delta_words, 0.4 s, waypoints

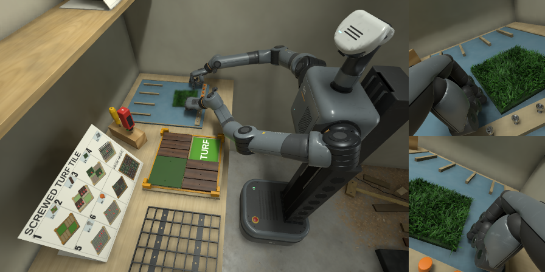R -68 838 1104, -24 93 -28, -97 -21 14, 0, tips 23 44 81, 24 48 124, 6 44 75, -13 40 67. L -78 839 908, -14 91 39, 97 21 -14, 0, tips 23 -44 80, 24 -48 124, 6 -44 75, -13 -40 67. Base. Camera 1726, 0 77 63, 100 0 0

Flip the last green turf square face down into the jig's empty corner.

R down 5 near 8 tipaway 0t500500500i500500500m500500500r500499500 L right 2 down 5 away 8 tipaway 0t500500500i500500500m500500500r500501500 B500500500
